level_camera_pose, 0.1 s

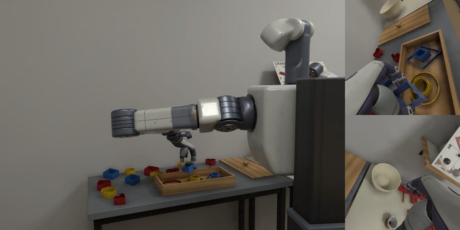R 654 140 1361, 0 100 0, -6 0 100, 96, tips 15 -12 123, 21 106 124, 4 106 125, -13 107 122, -28 104 102. L 65 379 1226, 0 100 0, -71 0 -70, 41, tips 15 -15 124, 24 -71 125, 7 -71 126, -10 -41 56, -22 -42 51. Base. Camera 1281, 0 11 99, 100 3 0
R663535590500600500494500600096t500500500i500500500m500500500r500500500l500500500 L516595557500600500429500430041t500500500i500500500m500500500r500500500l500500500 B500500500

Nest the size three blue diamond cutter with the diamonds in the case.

L532595560500600500434500425027t501490499i499504499m500506498r500498499
